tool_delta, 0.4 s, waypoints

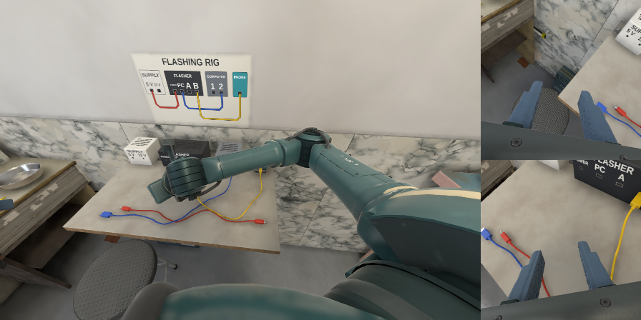R -206 351 313, -52 69 50, 71 2 70, 43. L -505 276 184, -28 68 68, 92 -1 39, 46. Base. Head -25 39. Camera 438, 0 63 78, 100 0 0

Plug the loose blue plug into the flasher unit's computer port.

R535379555536502465500 L500500500500500500500 B500500500
